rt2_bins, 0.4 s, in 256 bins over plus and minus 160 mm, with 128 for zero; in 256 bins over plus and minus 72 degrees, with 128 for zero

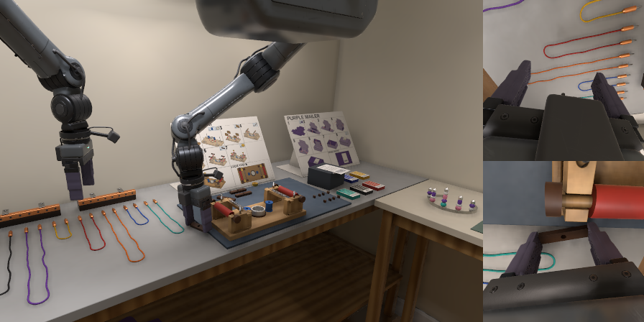R 284 44 21, -5 -9 -99, -97 -23 7, 69. L 390 324 160, 0 0 -100, 91 -41 0, 94. Base. Camera -459 417 457, 78 -56 -28, -57 -82 2

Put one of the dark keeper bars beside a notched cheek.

0 123 125 178 128 128 128 86 128 128 128 128 128 128 0 128 128 128
